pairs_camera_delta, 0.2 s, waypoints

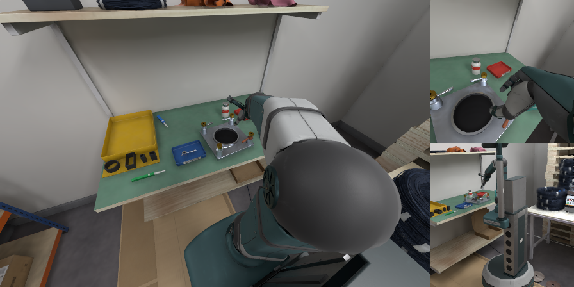R 114 -111 688, -36 43 83, 58 -59 56, 26, tips 15 19 124, 15 75 125, 6 44 75. Base. Head -26 46. Camera 593, 0 -70 -72

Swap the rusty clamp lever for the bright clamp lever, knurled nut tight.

position x=+70 y=+4 z=-3 rotation rx=+1.6 ry=+6.3 rz=+10.6 grip=-1 thumb thumb_x=+0 thumb_y=+0 thumb_z=+0 index index_x=+0 index_y=+0 index_z=+0 middle middle_x=+1 middle_y=+0 middle_z=+0 | base forward=+0 left=+0 turn_left=+0.0 | head pan=+0.3 tilt=-0.1
